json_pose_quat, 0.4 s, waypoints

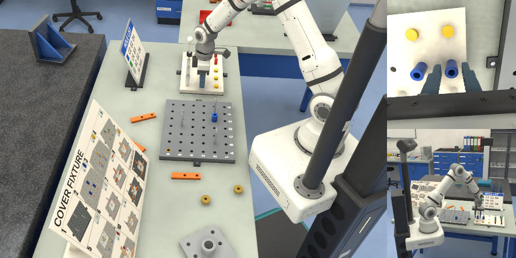R 562 175 896, 0 0 -100, -89 47 0, 34. Base. Camera -497 772 1816, 63 -34 -70, -44 -90 4
{"arm": {"position": [0.562, 0.175, 0.896], "rotation": [0.001, -0.517, 0.856, 0.000], "gripper": 0.034}, "base": [0.000, 0.000, 0.000]}

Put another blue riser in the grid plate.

{"arm": {"position": [0.561, 0.175, 0.887]}, "base": [0.000, 0.000, 0.001]}
